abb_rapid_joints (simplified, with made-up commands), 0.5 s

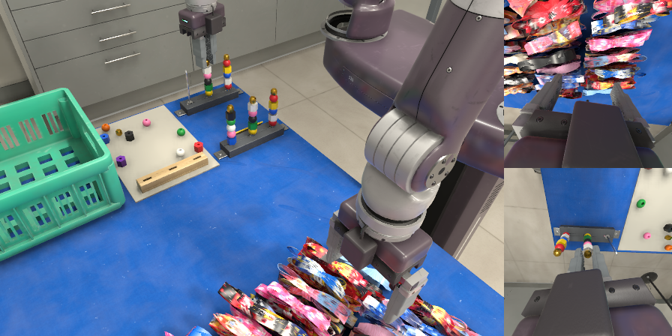R joints 51 13 37 106 0 24 -156, 265 -440 119, 0 0 -100, 97 25 0, 20. L joints -2 18 30 113 0 20 2, 373 179 107, 0 0 -100, 0 -100 0, 94. Torso joints 769. Base. Camera 650 329 566, -41 -61 -68, -83 56 0
T_ROB_R: MoveAbsJ [50.9,12.5,36.7,106.2,0.3,24.3,-155.7], v10, fine, tool0;
T_ROB_R: g_MoveTo 19.6;
T_ROB_L: MoveAbsJ [-1.7,17.6,30.4,112.5,0.0,19.5,1.7], v10, fine, tool0;
T_ROB_L: g_MoveTo 94.0;
Set_torso [769.4];
Set_base [0.0,0.0,0.0];

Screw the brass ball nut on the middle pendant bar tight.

T_ROB_R: MoveAbsJ [50.9,12.7,36.6,106.1,0.1,24.5,-155.5], v10, fine, tool0;
T_ROB_R: g_MoveTo 9.6;
